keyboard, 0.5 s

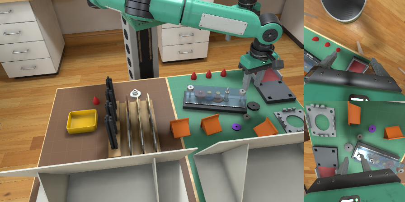R 318 567 674, 0 100 0, -93 0 -36, 37. L 339 520 945, 0 100 0, 90 0 43, 110. Camera 673, -3 68 73, 100 5 0

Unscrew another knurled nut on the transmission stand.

R> a19 f14 w3 e50
